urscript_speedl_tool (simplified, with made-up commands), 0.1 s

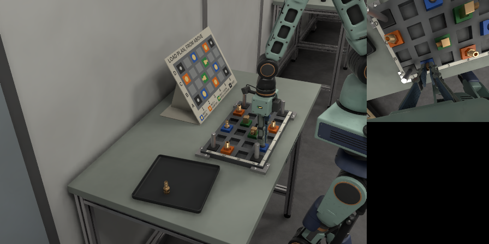R 250 809 1180, 1 100 0, 51 0 86, 10. Base. Camera 871, -2 53 85, 100 4 0

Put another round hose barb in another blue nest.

speedl(in_tool([0.000, 0.000, 0.000, 0.00, 0.00, 0.00]), a=5)
rq_move(217)
set_base([0.000, 0.000, 0.00])
